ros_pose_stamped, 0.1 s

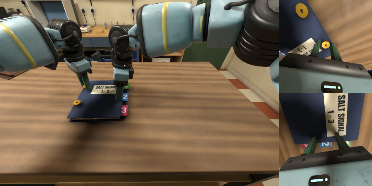R 598 4 41, 2 21 -98, 100 -4 1, 60. L 666 140 44, 0 1 -100, 81 59 1, 33. Base. Head -11 41. Camera 237 -16 340, 74 -14 -66, -19 -98 0
right_pose: {position: {x: 0.5979, y: 0.0038, z: 0.0408}, orientation: {x: -0.715, y: -0.691, z: -0.080, w: 0.071}}
right_gripper: {position: 0.0597}
left_pose: {position: {x: 0.6664, y: 0.1395, z: 0.0443}, orientation: {x: -0.453, y: -0.892, z: -0.004, w: 0.001}}
left_gripper: {position: 0.0326}
base: {forward: 0.0000, left: 0.0000, turn_left: 0.000}
head: {pan: -0.191, tilt: 0.716}

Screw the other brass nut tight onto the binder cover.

right_pose: {position: {x: 0.5986, y: 0.0040, z: 0.0391}, orientation: {x: -0.715, y: -0.691, z: -0.082, w: 0.070}}
left_pose: {position: {x: 0.6674, y: 0.1395, z: 0.0436}, orientation: {x: -0.437, y: -0.899, z: -0.004, w: 0.000}}
base: {forward: 0.0000, left: 0.0001, turn_left: 0.000}
